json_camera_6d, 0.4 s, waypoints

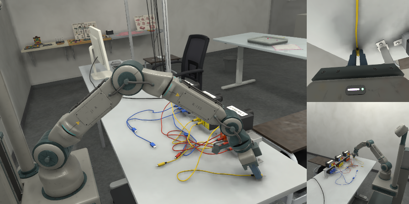R 362 249 829, 52 81 27, 18 -41 90, 9. Base. Camera 609, -9 -91 -40
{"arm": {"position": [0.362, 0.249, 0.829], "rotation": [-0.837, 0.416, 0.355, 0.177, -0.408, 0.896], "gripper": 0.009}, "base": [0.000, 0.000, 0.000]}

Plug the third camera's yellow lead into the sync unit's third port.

{"arm": {"position": [0.260, 0.151, 0.793], "rotation": [-0.848, 0.433, 0.306, 0.121, -0.404, 0.907], "gripper": 0.000}, "base": [0.000, 0.000, 0.000]}
